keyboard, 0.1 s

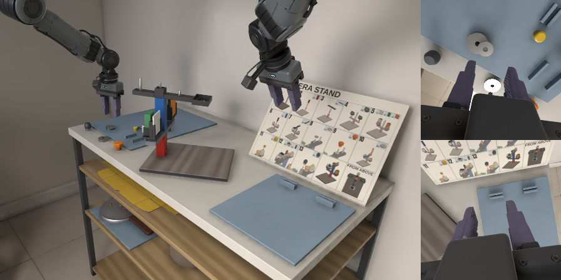R 206 234 811, 38 85 37, 69 0 -72, 43. L -371 424 1232, 0 100 0, 91 0 -41, 42. Base. Camera 511, 2 39 92, 100 -4 0

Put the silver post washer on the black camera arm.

L> a3 f5 w5 e2
